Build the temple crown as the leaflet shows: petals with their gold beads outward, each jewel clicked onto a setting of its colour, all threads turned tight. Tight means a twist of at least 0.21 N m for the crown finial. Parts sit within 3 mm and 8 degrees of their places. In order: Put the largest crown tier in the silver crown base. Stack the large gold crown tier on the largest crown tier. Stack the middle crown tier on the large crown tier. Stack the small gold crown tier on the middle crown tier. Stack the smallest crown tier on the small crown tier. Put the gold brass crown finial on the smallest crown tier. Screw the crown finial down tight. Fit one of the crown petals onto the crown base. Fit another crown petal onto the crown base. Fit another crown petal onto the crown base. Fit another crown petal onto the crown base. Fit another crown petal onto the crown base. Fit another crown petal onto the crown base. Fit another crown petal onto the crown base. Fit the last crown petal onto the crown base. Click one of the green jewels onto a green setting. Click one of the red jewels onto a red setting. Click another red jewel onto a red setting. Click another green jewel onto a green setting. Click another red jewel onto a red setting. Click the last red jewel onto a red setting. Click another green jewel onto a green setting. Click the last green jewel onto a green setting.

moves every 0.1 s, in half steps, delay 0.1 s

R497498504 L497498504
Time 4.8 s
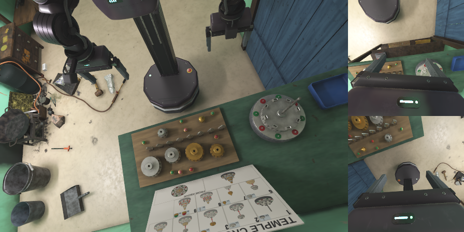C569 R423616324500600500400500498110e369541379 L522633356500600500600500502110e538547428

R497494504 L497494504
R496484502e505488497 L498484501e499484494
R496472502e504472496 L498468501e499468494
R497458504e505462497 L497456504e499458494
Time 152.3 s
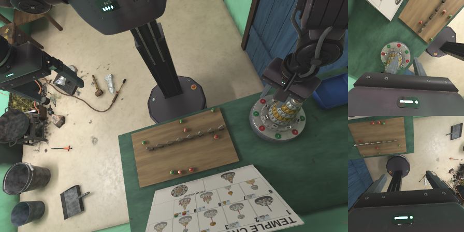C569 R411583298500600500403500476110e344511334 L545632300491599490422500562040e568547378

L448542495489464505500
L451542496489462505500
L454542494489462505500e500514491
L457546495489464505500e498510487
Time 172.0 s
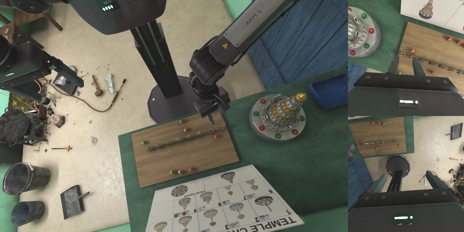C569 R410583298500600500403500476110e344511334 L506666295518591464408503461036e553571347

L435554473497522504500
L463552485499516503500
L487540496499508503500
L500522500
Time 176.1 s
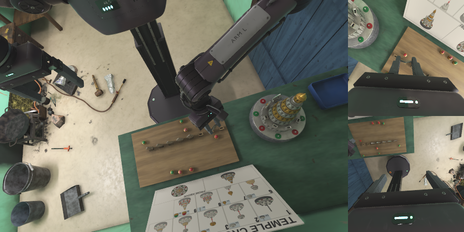C569 R410583298500600500403500476110e344511334 L510662289529591472430500429030e549569342

L538474501500464500500e488452486
Re506498495 L538476503500464500500e486456485
L538478503500462500500e483456484
L538480503500462500500e481458485
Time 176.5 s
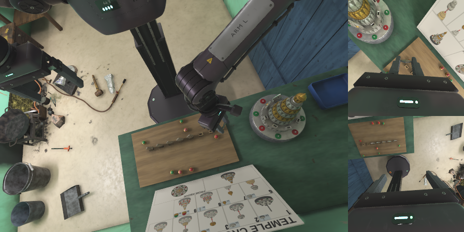C569 R410584298500600500403500476110e344511333 L518657289536591481453500412030e546559339

L537482502500462500500e479460486
L535484503500462500500e481462489
L538484503500464500500e485472492
L538486503500464500500e490488494
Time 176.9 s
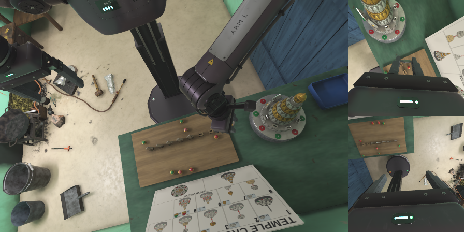C569 R410584298500600500403500476110e344511333 L526654289540591492480500402030e543550337

L538488503500462500500
L538490503500462500500e493498495
L540492504500464500500e487490491
L540492504499464498500e490492494
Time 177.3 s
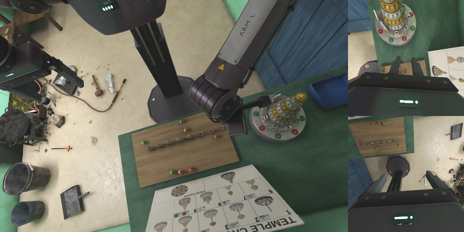C569 R410584298500600500403500476110e344511333 L535652289540591503509500400030e543549337

L540494504500462500500e489496492
L540498504500462500500e489498492
L542500503500464500500
L545502504500464500500
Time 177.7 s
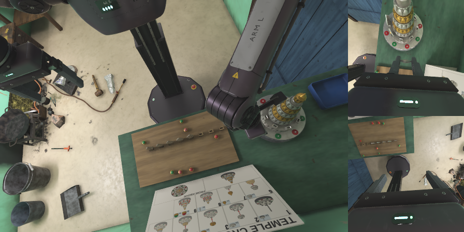C569 R410583298500600500403500476110e344511333 L544651290538591515536500407030e542548336

L548506507500462500500
L550512506500462500500
L550518506499464498500
L549522509499464498500
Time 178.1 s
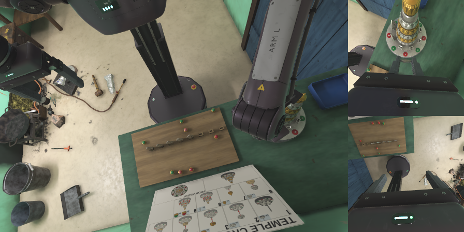C569 R410583298500600500403500476110e343511334 L555654290532591525561500421030e542553336

L548532511500464500500
L546540511500464500500
L532540511499470498500
L518534509497478499500
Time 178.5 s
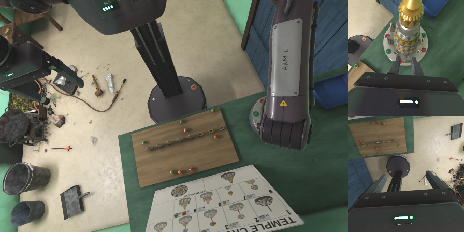C569 R410583298500600500403500476110e343511334 L564662292525591533580500440030e540563334

L505526506498486501500
L500516504500494500500
L497506504
hold
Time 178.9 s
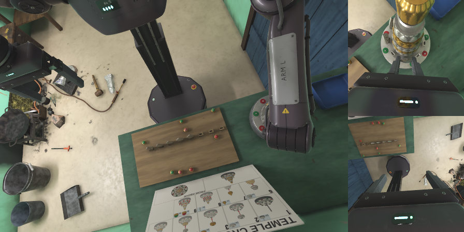C569 R410583298500600500403500476110e343511334 L565667292523591534584500445030e538567333

hold
hold
L500498504
hold
L498498505
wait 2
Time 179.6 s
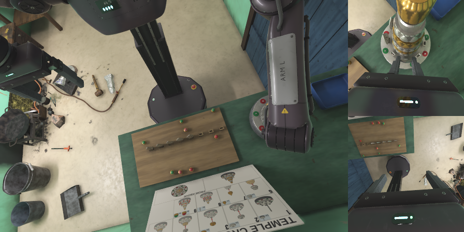C569 R410583298500600500403500476110e343511334 L565667292523591534583500445030e538567333

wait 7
L496504504
L494510505500502500500
L496512504
L497514504500502500500
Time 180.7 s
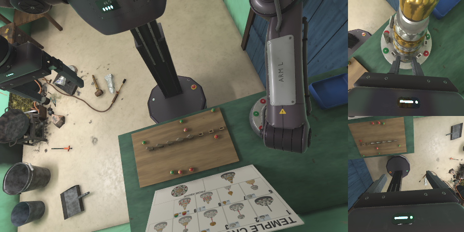C569 R410583298500600500403500476110e343511334 L565669293523591534583500444030e538568333

L500516504
L500514504
L497508504
hold
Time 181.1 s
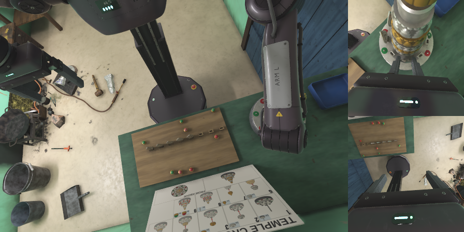C569 R410583298500600500403500476110e343511334 L565672293523591534583500444030e537571332

hold
hold
L497502504498500501510
L497502504498500501505
hold
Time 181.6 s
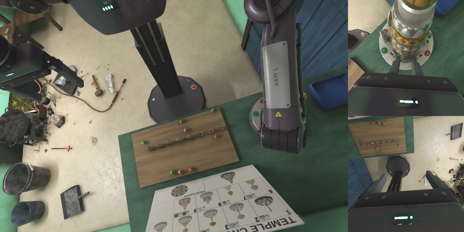C569 R410583298500600500403500476110e344511333 L565672293523591533583499444030e537570332

hold
L499496503500500500500
L495476498
L488456490
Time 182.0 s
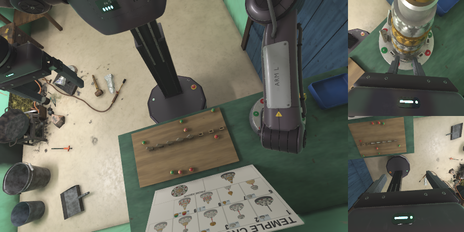C569 R410584298500600500403500476110e343511334 L565672292523591534583500444035e537570332

L475448486496494502500
L458450483496490504500
L431460483492484506500e496472496
L403476486488478506500e502466499
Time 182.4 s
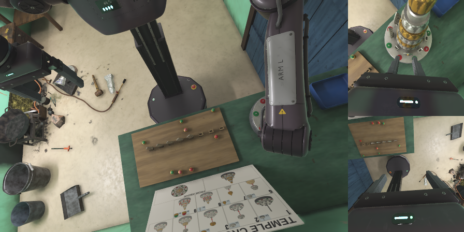C569 R410583298500600500403500476110e343511334 L558661288519593532586500448035e538563332

L394488493484474508500e512472510
L394498498482470509500e518486513
L400504501481468507500
L405506503481470507500
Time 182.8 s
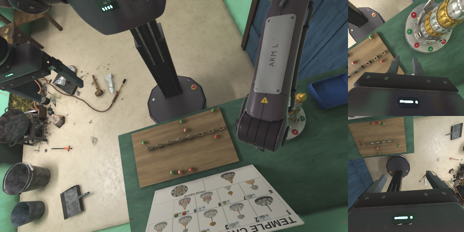C569 R410584298500600500403500476110e343511333 L535660286509597523594499467035e542558336

L411510500480470505500
L411512502479468504500
L412514504479468504500
L410518503479470504500
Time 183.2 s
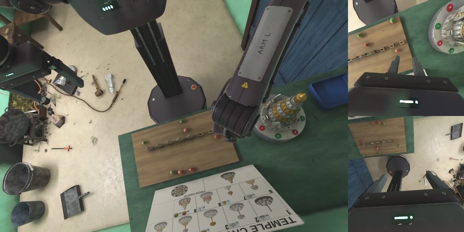C569 R410583298500600500403500476110e344511333 L515662286502600509599499490035e546562339

L404522506480470501500
L403528507481472498500
L404538506481474498500
L413544506484476499500
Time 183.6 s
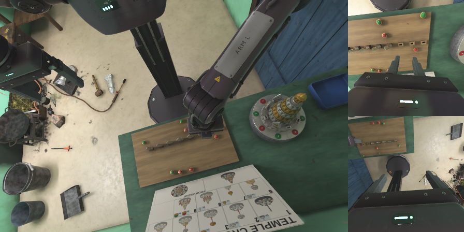C569 R410583298500600500403500476110e344511333 L494668287502600495599499512035e541570335

L437548505488482499500
L464546505491488500500
L487534505496494500500
L499520503497498499500
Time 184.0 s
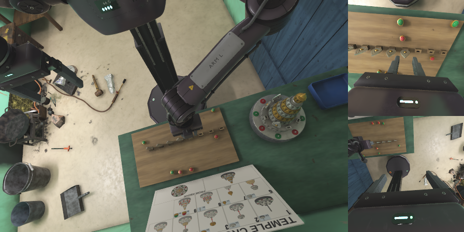C569 R410584298500600500403500476110e344511333 L482678287503599487597500524035e535577333

L501508502
hold
hold
hold
hold
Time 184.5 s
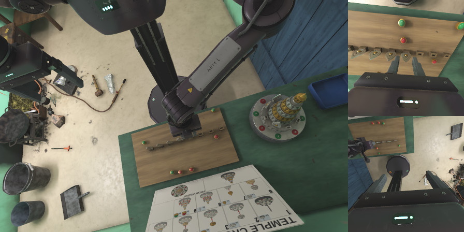C569 R410584298500600500403500476110e344511333 L482680287504599486597500524035e535578332

L503500501
L504500500
Le496494496
hold
hold
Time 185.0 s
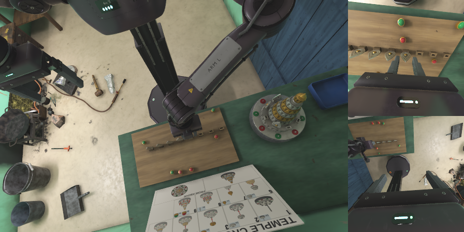C569 R410584298500600500403500476110e344511333 L482680287504599487597500524035e535577332

hold
L501514502
L501528502
L502530504
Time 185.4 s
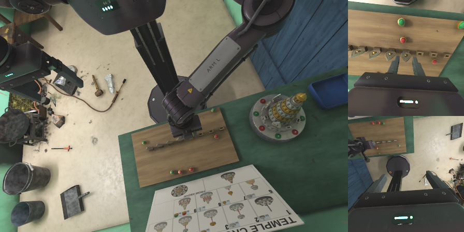C569 R410583298500600500403500476110e344511333 L482682287504599487597500524035e534579332

L499524503
L501514502
hold
hold
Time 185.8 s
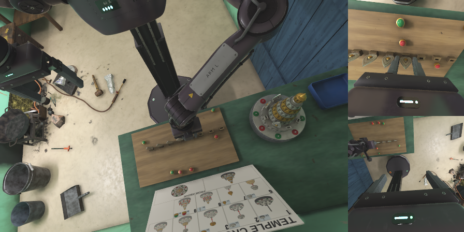C569 R410584298500600500403500476110e344511333 L482687287504599487597500524035e533581332

L499498503500498500465
hold
hold
hold
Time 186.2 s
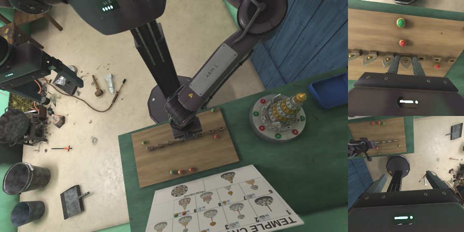C569 R410583298500600500403500476110e344511333 L482687287504599487597499525031e533581332

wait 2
L502496504
L502482504
L503466501498502501500
L512456496500506500500
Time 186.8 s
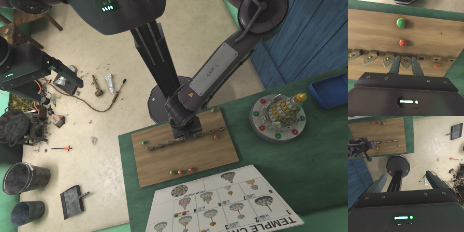C569 R410584298500600500403500476110e344511333 L482684287504599486597500525030e534579333

L527452486500510500500
L553452476500516500500e530460511
L577452466501520502500e535454516
L589452464501524502500
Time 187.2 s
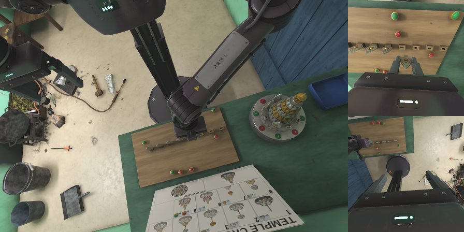C569 R410584298500600500403500476110e344511333 L490674282502599486599500515030e541571335

L596452467500526500500
L596452472499528498500
L596454476500532500500
L597456483500534500500
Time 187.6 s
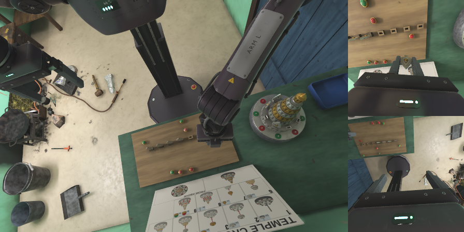C569 R410584298500600500403500476110e344511333 L511664275499599486600500495030e550563342

L599456488499536498500e522466525
L597456493499536498500
L595458497500538500500
L592462505500538500500
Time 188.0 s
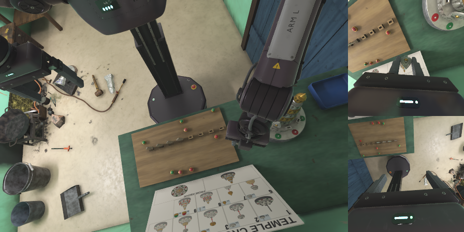C569 R410583298500600500403500476110e343511333 L533655272495599486595500468030e555557349

L591464508500538500500
L590466515502538499500
L588466518499538498500e502474508
L589468525499538498500e506486512
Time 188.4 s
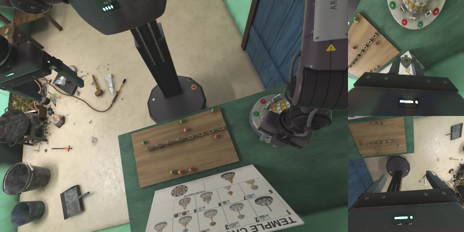C569 R411583298500600500403500476110e344511333 L553647274492599489581500442030e558552353

L590470533499538498500e508500512
L591478543500538500500e505494509
L591482552500538500500e505498509
L588490563500536500500e511508517
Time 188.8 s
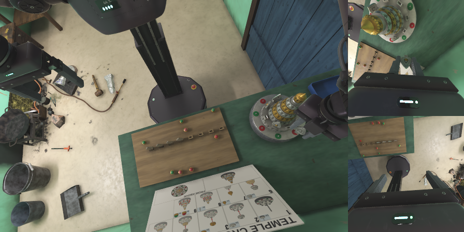C569 R411584298500600500403500476110e344511334 L574642282489599491561500421030e561551358

L577504573499534498500
L561526581501532497500
L542548582502530499500e520526535
L514570571500526500500e518542536
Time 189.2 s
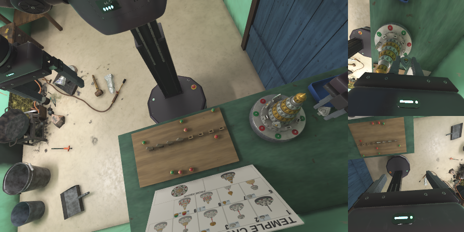C569 R411583298500600500403500476110e344511334 L590645298487599494539500408030e565554367

L492584555500524500500e516546528
L480576532499520498500e505532511
L478560514499514498500e502524495
L482540505500508500500e495518487
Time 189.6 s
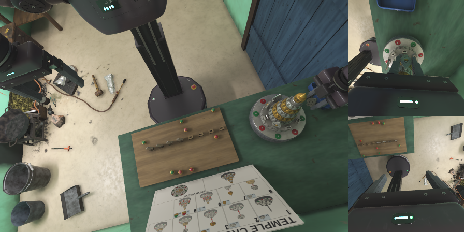C569 R411583298500600500403500476110e344511333 L589662307487599497524500403030e567561371

L490522503500504500500
L496508504
L497500504
hold
